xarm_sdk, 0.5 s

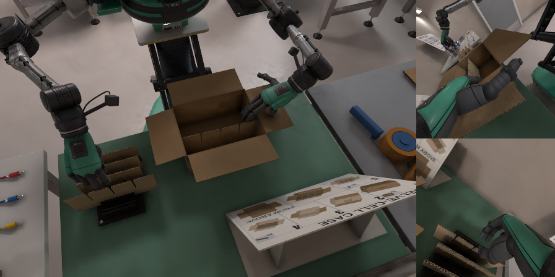R 613 -314 165, 5 0 -100, 100 1 5, 15, tips 15 32 124, 24 62 125, 6 62 125, -10 40 66, -22 39 60. L 492 199 80, 0 -14 -99, 0 99 -14, 66, tips 115 -41 51, 23 -120 117, 4 -123 122, -14 -121 116, -17 -40 55. Base. Camera 965 -134 812, -50 15 -85, 30 95 -1
right.set_servo_cartesian([612.6, -314.4, 165.4, 176.9, 0.0, 90.7])
right.set_gripper_position(129)
right.move_thumb(15.0, 32.1, 124.1)
right.move_index(24.3, 61.7, 125.3)
right.move_middle(5.9, 61.6, 125.2)
right.move_ring(-9.8, 40.0, 66.1)
right.move_little(-21.7, 38.9, 59.9)
left.set_servo_cartesian([491.9, 198.7, 80.3, -172.2, -0.2, 179.8])
left.set_gripper_position(582)
left.move_thumb(115.3, -41.0, 50.5)
left.move_index(22.7, -120.2, 117.4)
left.move_middle(4.1, -123.3, 122.2)
left.move_ring(-13.8, -120.7, 116.4)
left.move_little(-16.9, -39.6, 54.7)
base.move(0.0, 0.0, 0.0)

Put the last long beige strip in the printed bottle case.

right.set_servo_cartesian([618.8, -339.0, 130.0, 177.1, 0.0, 90.5])
right.set_gripper_position(130)
right.move_thumb(14.9, 32.2, 124.0)
right.move_index(24.5, 61.0, 125.3)
right.move_middle(5.9, 61.2, 125.2)
right.move_ring(-9.8, 40.0, 66.2)
right.move_little(-21.5, 39.0, 60.0)
left.set_servo_cartesian([491.9, 199.0, 80.3, -172.2, -0.3, 179.8])
left.set_gripper_position(583)
left.move_thumb(115.4, -40.9, 50.5)
left.move_index(22.4, -120.4, 117.2)
left.move_middle(4.2, -123.5, 122.1)
left.move_ring(-13.9, -120.7, 116.3)
left.move_little(-16.8, -39.3, 55.0)
base.move(0.0, 0.1, 0.0)
